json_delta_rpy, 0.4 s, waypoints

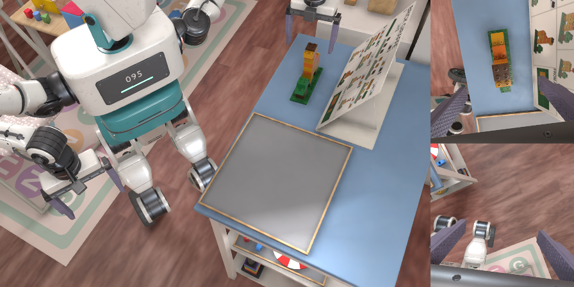R 369 -241 990, 0 0 -100, 0 -100 0, 128. L 221 558 974, 1 0 -100, 84 55 1, 128. Camera 932 -99 1829, -53 20 -82, 50 86 -11

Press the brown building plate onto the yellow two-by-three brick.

{"right": {"position": {"x": 0.3, "y": 0.0, "z": -0.3}}, "left": {"position": {"x": 53.0, "y": -91.4, "z": 6.9}, "rotation": {"roll": -0.1, "pitch": 0.1, "yaw": 0.0}}}
